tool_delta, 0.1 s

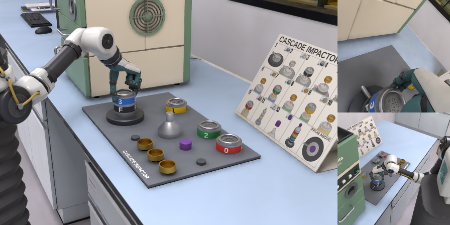R -140 488 1299, 0 100 0, 65 0 76, 65, tips 15 6 125, 24 85 126, 6 86 125, -10 43 56, -22 42 51. Base. Camera 581, 0 39 92, 100 0 0

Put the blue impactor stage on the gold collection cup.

R500500501500500500502t500498500i500502500m500502500r500500500l501500501 B500500500
